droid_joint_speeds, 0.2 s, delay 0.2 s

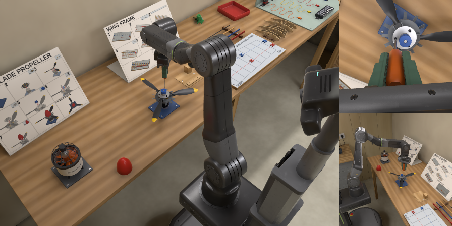R joints 10 25 75 0 79 -45, 527 -144 202, 0 0 -100, -58 81 0, 20. Torso joints 412. Base. Camera -211 548 1068, 48 -47 -75, -70 -72 0

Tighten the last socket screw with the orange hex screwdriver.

[-0.02, -0.02, 0.04, -0.02, -0.05, -2.20, 1.00, 0.000, 0.000, 0.000, 0.00]
